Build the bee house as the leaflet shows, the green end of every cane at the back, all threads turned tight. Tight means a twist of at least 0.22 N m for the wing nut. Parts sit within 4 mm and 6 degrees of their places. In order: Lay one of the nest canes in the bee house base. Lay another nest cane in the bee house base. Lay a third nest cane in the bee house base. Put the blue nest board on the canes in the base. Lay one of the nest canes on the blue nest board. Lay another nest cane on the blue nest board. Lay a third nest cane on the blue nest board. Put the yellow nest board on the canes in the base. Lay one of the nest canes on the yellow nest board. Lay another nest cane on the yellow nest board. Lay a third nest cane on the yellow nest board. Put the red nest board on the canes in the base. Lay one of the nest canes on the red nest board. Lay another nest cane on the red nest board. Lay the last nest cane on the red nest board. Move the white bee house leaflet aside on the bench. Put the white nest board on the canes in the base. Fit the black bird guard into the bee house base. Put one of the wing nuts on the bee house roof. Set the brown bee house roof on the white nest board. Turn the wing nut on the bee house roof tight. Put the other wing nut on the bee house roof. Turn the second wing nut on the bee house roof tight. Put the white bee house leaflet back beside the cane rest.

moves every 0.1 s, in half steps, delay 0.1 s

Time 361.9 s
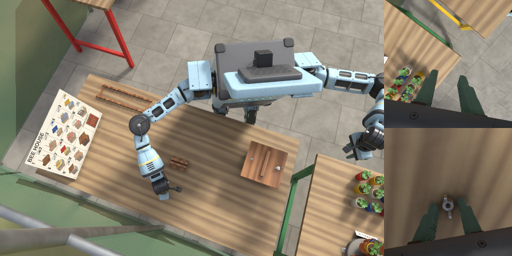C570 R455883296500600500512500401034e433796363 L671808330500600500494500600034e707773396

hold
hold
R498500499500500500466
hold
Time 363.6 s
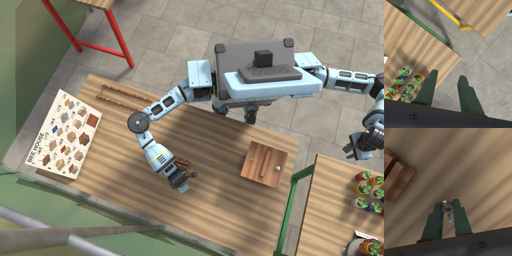C570 R479867304500600500560500420017e433790362 L671808330500600500494500600034e707773396

R599460529501436498500e528486463
R598464531501436498500e532486461
R598464531500436500500e539486456
R599462529500436500500e546484452
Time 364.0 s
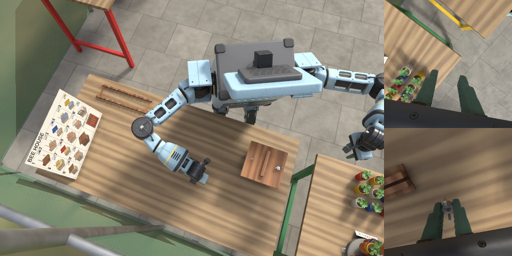C570 R504858312500600500594500465017e442786352 L671808330500600500494500600034e707773396

R598464531502438501500e555484449
R600462530501438498500e561482450
R599464529501436498500e567480451
R599464529500436500500
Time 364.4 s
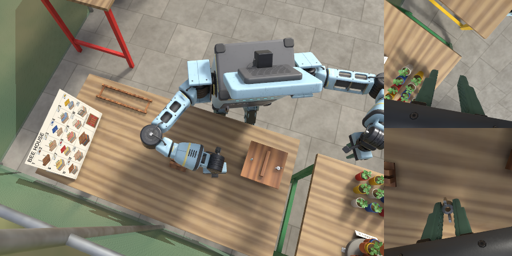C570 R523850318500600500600500507017e451784343 L671808330500600500494500600034e707773396

R599464529500436500500
R599462529501438498500
R598462531501438498500
R599460529500436500500e594476469
